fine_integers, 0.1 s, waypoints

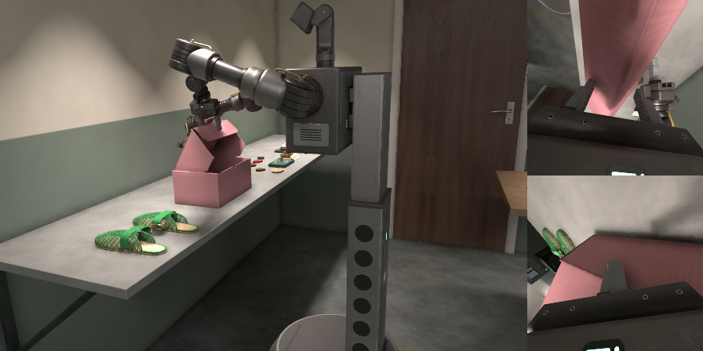R 668 -77 121, -25 58 -78, 1 -80 -60, 0. L 548 -51 297, 0 -38 -93, 100 2 0, 71. Base. Camera -358 1444 522, 40 -88 -24, -91 -40 -3
66763,-7671,12090,-24852,-1177,3106,0,54766,-5077,29657,19936,20271,-3934,7052,0,0,0

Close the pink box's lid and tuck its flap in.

66904,-7606,12124,-24848,-1183,3122,20,54319,-4994,28170,19973,20240,-4038,7017,0,0,1
